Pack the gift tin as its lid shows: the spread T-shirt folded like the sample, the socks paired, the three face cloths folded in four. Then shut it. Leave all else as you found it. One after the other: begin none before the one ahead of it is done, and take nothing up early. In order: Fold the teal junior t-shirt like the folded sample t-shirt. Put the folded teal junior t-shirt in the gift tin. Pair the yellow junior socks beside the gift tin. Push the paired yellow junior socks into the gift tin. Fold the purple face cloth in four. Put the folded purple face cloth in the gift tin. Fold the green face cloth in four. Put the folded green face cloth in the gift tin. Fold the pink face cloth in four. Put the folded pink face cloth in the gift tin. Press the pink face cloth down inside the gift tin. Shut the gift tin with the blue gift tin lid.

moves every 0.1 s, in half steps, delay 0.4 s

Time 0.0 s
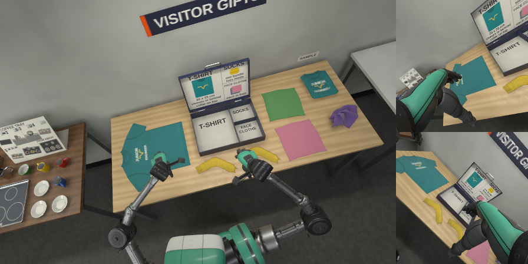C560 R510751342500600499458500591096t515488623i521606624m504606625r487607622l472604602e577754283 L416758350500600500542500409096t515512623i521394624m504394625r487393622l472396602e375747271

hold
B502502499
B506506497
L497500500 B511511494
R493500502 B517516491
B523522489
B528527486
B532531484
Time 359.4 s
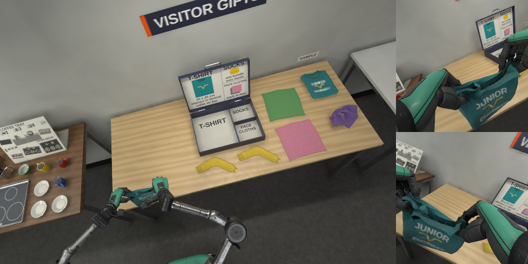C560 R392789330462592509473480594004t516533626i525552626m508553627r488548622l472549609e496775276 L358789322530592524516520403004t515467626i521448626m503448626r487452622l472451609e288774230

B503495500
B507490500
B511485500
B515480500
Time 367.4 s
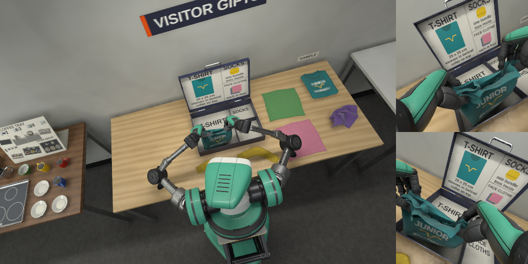C560 R492809425469595498472492596004t516533626i525552626m508553627r488548622l472549609e584815396 L458809417529595512515508401004t515467626i521448626m503448626r487452622l472451609e385814355

hold
hold
R501508496497498500500 L500510497497500500500
R501514493496498499500 L499516494494500501500
R501520493494498495500 L499522494492502501500
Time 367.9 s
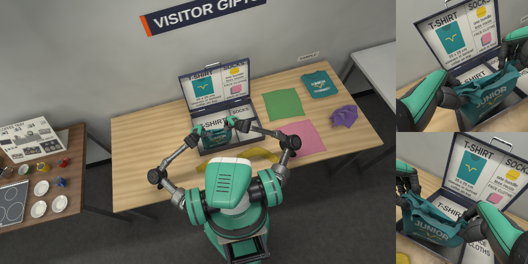C560 R492809425469595498472493596004t516533626i525552626m508553627r488548622l472549609e584815396 L458809417529595512515508401004t515467626i521448626m503448626r487452622l472451609e385814355

R501524496492498494500 L500524497489502501500
R499526504491498495500 L499526504489502501500
R498526514490498497500 L497526513487502500500
R495524525488498495500 L494524526487502500500
R493522533488500495500 L492522535487500500500
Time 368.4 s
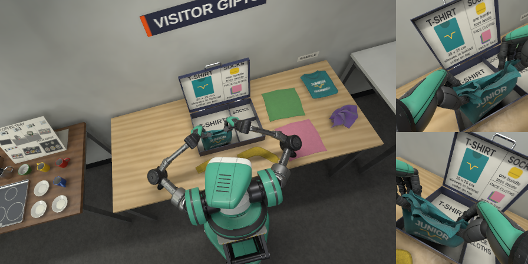C560 R492812424471595495471496596004t516533626i525552626m508553627r488548622l472549609e584816396 L458812416529595508514504401004t515467626i521448626m503448626r487452622l472451609e385815354

R492520538488500495500 L491520539487500500500
R492520540488500495500 L491520539487500500500
R492522538490498497500 L491520536490500499500
R493524533490498497500 L493522533490500499500
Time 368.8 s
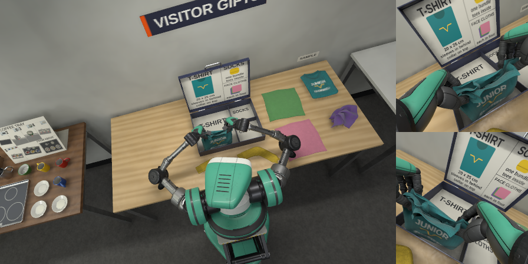C560 R491817427473596488470504595004t516533626i525552626m508553627r488548622l472549609e582817397 L457817420529596500513496401004t515467626i521448626m503448626r487452622l472451609e387816356

R494524529490498497500 L493526530490502499500
R497524529491498495500 L494526529490502499500
R494526529491498495500 L493526528490502499500
R494528529493498496500 L493526528490502499500
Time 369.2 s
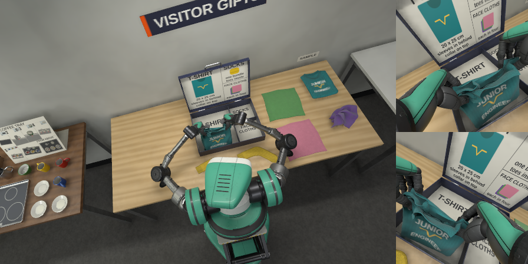C560 R489821434476595480470512594004t516533626i525552626m508552627r488548622l472549609e578818399 L455821427530595492513487402004t515467626i521448626m503448626r487452622l472451609e390817360

R495528527493498496500 L493528528492502501500
R495528527491498495500e486496504 L491528529492502501500
R495526527490498497500 L491526529490502499500
R494524529491498498500 L491526529490502499500
